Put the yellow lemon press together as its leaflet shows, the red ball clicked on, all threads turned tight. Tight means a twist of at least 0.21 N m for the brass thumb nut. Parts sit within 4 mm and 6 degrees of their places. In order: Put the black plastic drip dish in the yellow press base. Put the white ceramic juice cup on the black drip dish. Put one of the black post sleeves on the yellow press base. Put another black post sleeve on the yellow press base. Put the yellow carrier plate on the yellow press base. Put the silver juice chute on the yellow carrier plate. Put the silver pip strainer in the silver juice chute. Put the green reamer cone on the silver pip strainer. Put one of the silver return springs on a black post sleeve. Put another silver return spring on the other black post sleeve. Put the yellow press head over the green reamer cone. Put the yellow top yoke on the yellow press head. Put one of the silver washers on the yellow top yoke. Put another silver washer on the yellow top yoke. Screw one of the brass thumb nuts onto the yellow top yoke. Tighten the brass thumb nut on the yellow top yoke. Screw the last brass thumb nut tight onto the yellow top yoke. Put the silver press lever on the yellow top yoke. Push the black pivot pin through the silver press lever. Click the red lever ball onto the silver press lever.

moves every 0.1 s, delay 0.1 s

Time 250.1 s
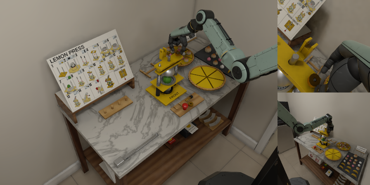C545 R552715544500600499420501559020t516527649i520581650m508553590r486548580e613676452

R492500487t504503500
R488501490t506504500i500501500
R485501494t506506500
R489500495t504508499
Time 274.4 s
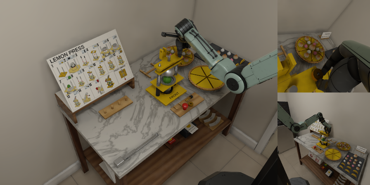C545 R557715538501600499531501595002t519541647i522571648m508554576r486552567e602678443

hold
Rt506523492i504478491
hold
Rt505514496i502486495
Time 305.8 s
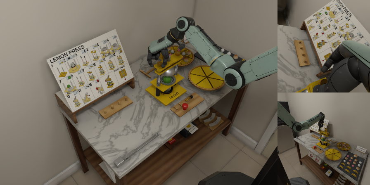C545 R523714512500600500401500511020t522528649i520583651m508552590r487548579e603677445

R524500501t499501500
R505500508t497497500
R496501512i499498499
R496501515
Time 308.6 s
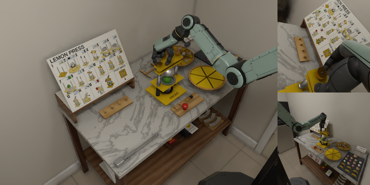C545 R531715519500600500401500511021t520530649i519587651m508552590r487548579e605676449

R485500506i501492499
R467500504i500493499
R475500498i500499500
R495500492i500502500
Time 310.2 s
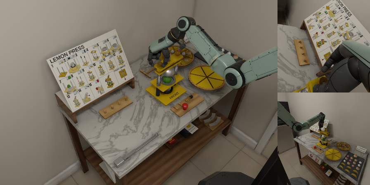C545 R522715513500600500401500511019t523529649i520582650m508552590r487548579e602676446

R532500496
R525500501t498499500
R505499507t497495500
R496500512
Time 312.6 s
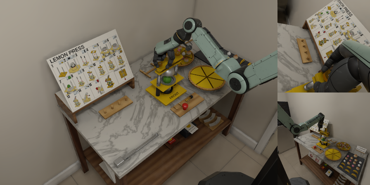C545 R531714512499600500401499511018t522532648i520585651m508553590r487548579e606678444

R495501515t498498500i499497499
R494500514
R493499509t499503499
R495499503t500507500i500499500
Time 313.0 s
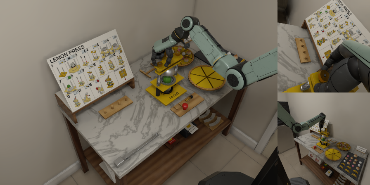C545 R528715517500600500401500511019t519529649i520583650m508552590r487548579e604676448

R497499499t500510500
Rt500502500i500496500
Rt501509497i502486497m500500497r500500498
Rt503519493i504477493m500499496r500500496
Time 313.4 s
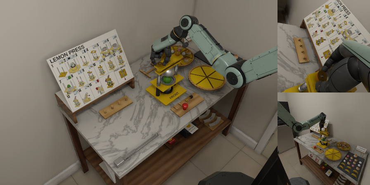C545 R527714517500600500401500511013t519535649i520581650m508552589r487548579e604676448

Rt504526491i505474491
Ri504476491m500500496r500500496
Rt503526491i503475491m500500496r500500497
Rm500500496r500500497
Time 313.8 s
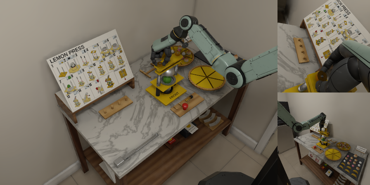C545 R527715517500600500401500511009t519536648i522577649m508552584r487548574e604676448

Rm500500496r500501497
Rm500500496r500501497
hold
Rm500501497r500501497
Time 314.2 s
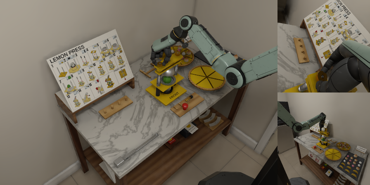C545 R527715517500600500401500511009t519536648i521577649m508552579r487549570e604676448

hold
hold
R500499500500507500500m500501498r500502499
R500499500500515500500
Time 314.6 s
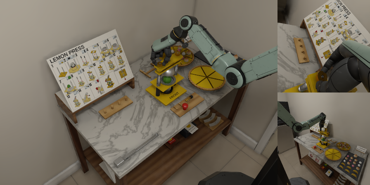C545 R527715517500600500401500512009t519536648i521577649m508553577r486550568e604676447

R500499500501518500500
R500499500501519500500
R500499500500519500500
R500499501500518500500t508526491i504476492
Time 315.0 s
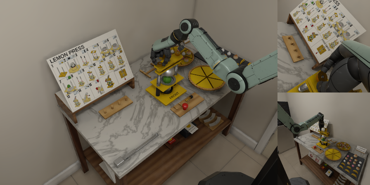C545 R527715516500600500408500539009t516536648i521576649m508554575r486552568e605680441

R500499501501518500500
R501499500501519500500
R501500500500519500500
R500500501500518500500
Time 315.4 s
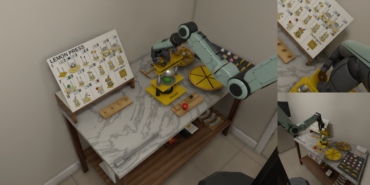C545 R527715517500600500422500563009t516536648i522576649m508554575r486552568e605682437

R501500501501518500500t510527491
R501499500501517500500
R501499501500511499500
hold
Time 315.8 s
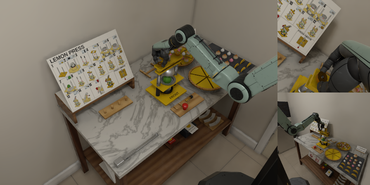C545 R527715516499600500440499580009t515536648i523576649m508554575r486552568e604682434

Rt512527490i502477491
R501499500500501500500
Rt513528490
hold
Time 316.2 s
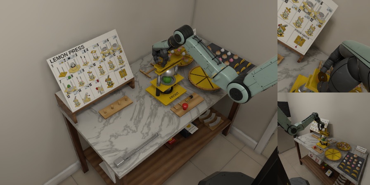C545 R527715516500600500441500581009t515536648i522576649m508554575r486552568e604682434

R501499501500501500500t514527491
R501500501500506500500
R501500500500512500500
R501500500500514500500
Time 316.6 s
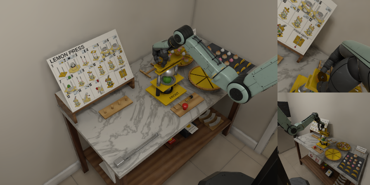C545 R527715517500600500446499584010t516536648i522576649m508554575r486552568e604682433

R500500500500514499500
R500499500500509499500
Rt514528490i503478492
hold
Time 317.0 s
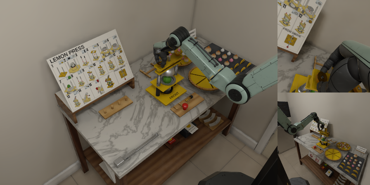C545 R527715517500600500459500591010t516536648i522576649m508554575r486552568e602682433

hold
hold
R500500500500507500500
R500500500500513500500
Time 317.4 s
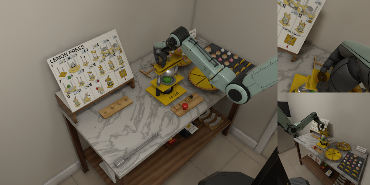C545 R527715517500600500460500591010t516536648i523576649m508554575r486552568e602682433

R500500500500515500500t516528490
R500500500500514500500
R500500500500509500500
hold
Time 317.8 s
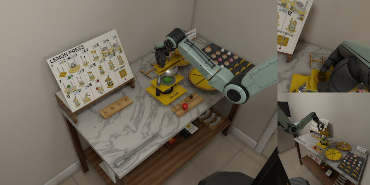C545 R527715517500600500478500597010t515536648i523576649m508554575r486552568e600681432

Rt518528490i501478492
hold
Rt513522493i501483494
Rt505508499i501494499
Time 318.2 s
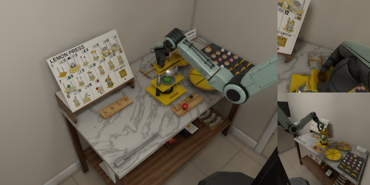C545 R527715517500600500478500598010t516535648i521576649m508554575r486552568e600681433

R497499499t497500500i501500500
Rt496499500i501501500
Ri501501500
R499500499t500499500
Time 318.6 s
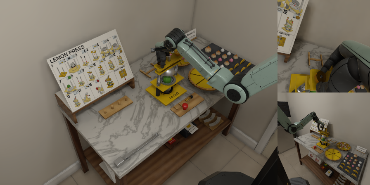C545 R527715517500600500479500598013t515534648i522578650m508554575r486552568e599681432

Rt501497500i501502500
Rt503492500i500507500m500499504r500498503
Rt504493500i499509500m500499507r500499506
Ri498507500m500500507r500499506
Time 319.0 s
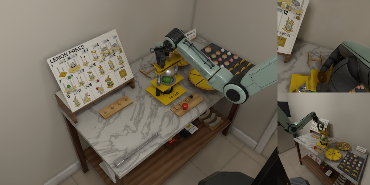C545 R527714517500600500479500598020t516529648i522583650m508553577r487551569e599681432

Rt502499500i498501500m500500507r500499507
Rm500500507r500499505
Ri499498500m500499506r500498505
Rt501501500m500500503
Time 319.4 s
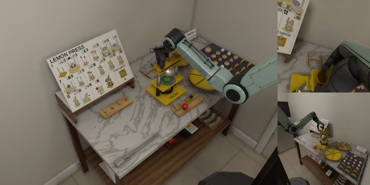C545 R527715517500600500479500598024t519526648i520586650m508553587r487549577e599681432

Rm499500502
R500499500
R500495500
R500490500
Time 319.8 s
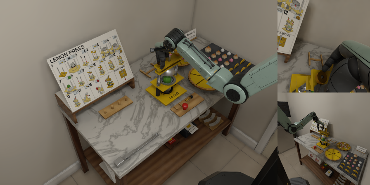C545 R527714517500600500479500598023t519527648i520586650m508552589r487548579e599681433

R500483500
R500477500
R500474500
R500475500
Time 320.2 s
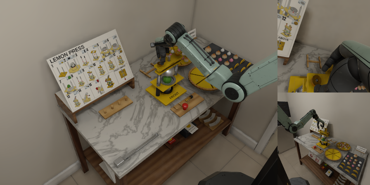C545 R527703517500600501479499598023t519527648i520586650m508552589r487548579e597680434

R500480500
R500487500
R500494500
hold
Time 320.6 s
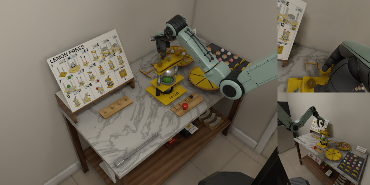C545 R527698517500600500479500598023t519527648i520586650m508552589r487548579e596678436

hold
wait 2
Rt500496501i500506501m500500505
Rt500484502i502517502m499505524
Rt500472501i505527501m498531550
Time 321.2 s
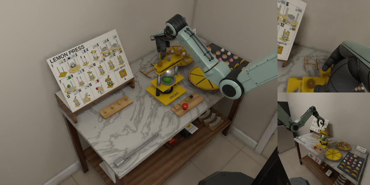C545 R527698517500600500479500598031t519522649i520593651m507552597r487548579e596678436

Rt501470499i507528499m498561552
Rt501477498i508522498m500560534
Rt500486498i506512498m502540511
Ri504506499m503521501
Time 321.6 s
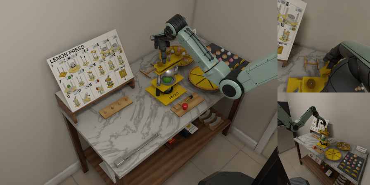C545 R527698517500600500479500598111t520490648i529624650m506615651r487548579e596678436

Rt500497499
R500501499t500502501i500496501m501499499
R498503494t500506501i500493500m500491499
R495506488500499500500t500510501i500491500m500489500
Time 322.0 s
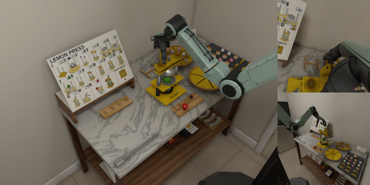C545 R527699516500600500479500598111t520489648i530620651m508620650r487548579e596679435

R492511479500498501500t500511501i500492499m500490500
R488516471501497502500i500492499m500490500
R485521464501496502500t500506499i500491500m500489500
R484524459500496502500t500504498i500490500m500489500
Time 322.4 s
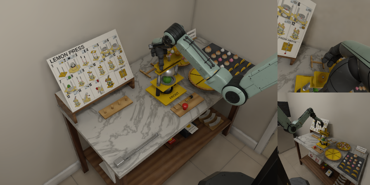C545 R522706504498600501475498597087t520501650i530608650m508607650r487548579e598682428

R484524458500496503500t500506499i500489500m500489500
R484524458500496503500t500509500i500489500m500489500
R483525458500495503500t500510500i500489500m500489500
R483525459500495503500t500511500i500489500m500489500
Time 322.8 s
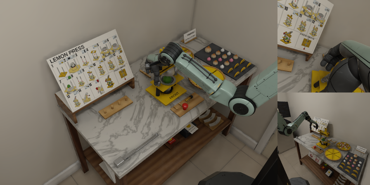C545 R514716485494600502469496595064t520511649i530594650m508593650r487548579e603686418

R484525459500495503500t500511500i500489500m500489500
R485526459499495503500t500511500i500489500m500495500
R485527459499494503500t500510500i500495500m500495500
R485527459499494502500t500510500i500496500m500496500
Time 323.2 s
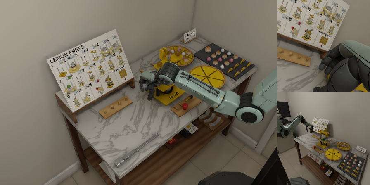C545 R507728467490599501462495592039t520524649i530582650m508583650r487548579e608689411

R485527460498494502500t500501500m500498500
R485528461497494503500t500510498i500492499m500493498r500500498
R486529461497493503500t500502500i500499500m500499500r500500501
R486529461497493503500r500500501
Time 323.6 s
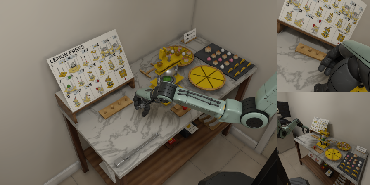C545 R500740450487599497453496588025t520532648i530576650m508577649r487548579e609689407

R487529461497493503500t500508498i500498499m500498499r500500499
R487529462497492503500t500502500i500501500m500501500r500501500
R487530462496492503500
R487530463496492503500m500503501r500500501
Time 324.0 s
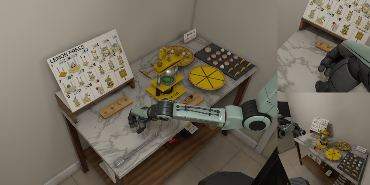C545 R494754432484598491443498582025t520534648i530578650m508578649r487549579e609689404

R488528467496493503500
R490524472497494502500
R493516479497495502500
R495510487498497501500
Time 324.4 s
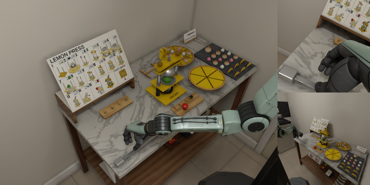C545 R490764419482597485436500577027t520533649i530579650m508580650r487548580e606689402

R498505494
hold
hold
hold
hold
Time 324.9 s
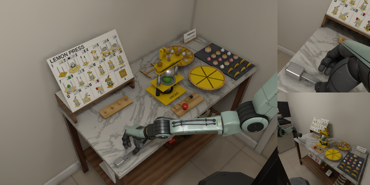C545 R489765418482597485435500576027t520533649i530579650m508580650r487548580e605688402

R499504501500499501500
R500510501
R500515500
R499517500
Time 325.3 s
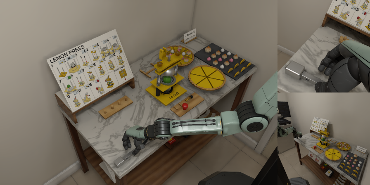C545 R489769418482597484435500576027t520533649i530579650m508580650r487548580e604688402

R500515500
R501511500
R501506500
hold
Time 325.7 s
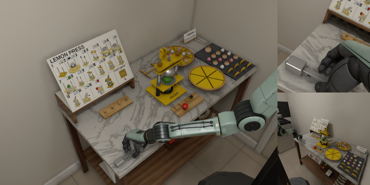C545 R489774418482597484435500576027t520533649i530579650m508580650r487548580e602687403

hold
Rt500502500i500499500m500498500
Rt500505500i500496500m500495500
hold
Rt500504500i500495500m500495500
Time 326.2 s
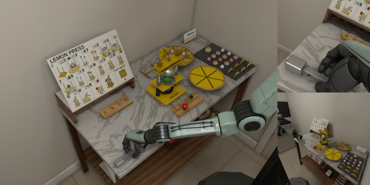C545 R489774418482597484435500576022t520536649i530577650m508577650r487548580e602687402

Rt500504500i500495500m500495500
Ri500495500m500495500
Rt500504500i500495500m500495500
Rt500499500i500495500m500498500
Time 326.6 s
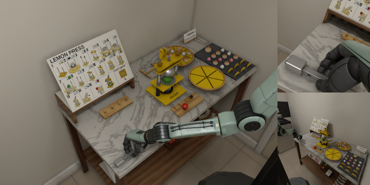C545 R489774418482597484435500576012t520540649i531571650m508571650r487548580e602687402

Rt500506498i500497499m500497498
Rt502518494i499492497m499492496r500500497
R500500499t503530488i497487494m499487493r500500496
Rt503531487i497486494m499486493
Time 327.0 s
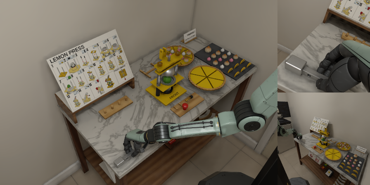C545 R489775418482597484435500576008t520542648i531570650m508570649r487549577e602687402

Ri497485494m499485493r500500497
Rr500500497
Rr500500497
Rt504530488r500501497
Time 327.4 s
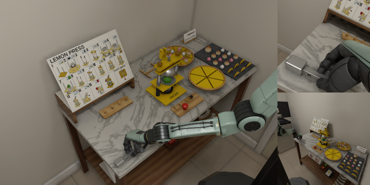C545 R489775418482597484435500576008t520543648i530569650m508569649r487549573e602687402

Rr500501497
hold
Rr500501497
hold
